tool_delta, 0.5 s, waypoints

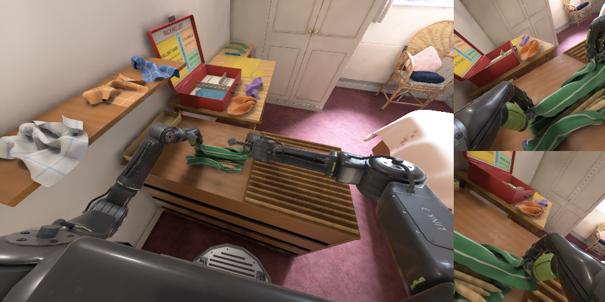R 93 538 465, -15 96 23, 19 -20 96, 0, tips 15 43 122, 22 54 126, 4 54 125, -13 50 122, -27 52 109. L -132 532 482, 22 97 6, -30 12 -94, 0, tips 16 -41 122, 21 -55 125, 4 -52 125, -12 -51 122, -28 -90 109. Base. Head 12 50. Camera 1314, 0 77 64, 100 0 0

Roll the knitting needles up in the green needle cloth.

R502507502499499508501t501508497i499493497m500499499r500500500l500500500 L493468503504500501500t500494498i500506498m500502499r500502500l500500500 B500500500 E499500
